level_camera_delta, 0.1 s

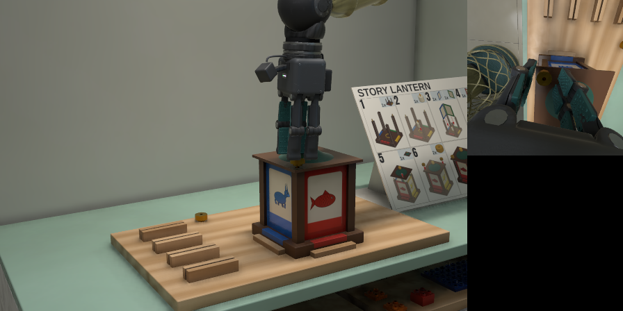R 101 215 992, -6 100 -2, -27 0 96, 38. Camera 430, -1 22 97, 100 3 0

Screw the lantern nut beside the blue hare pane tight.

R501502500503489494500
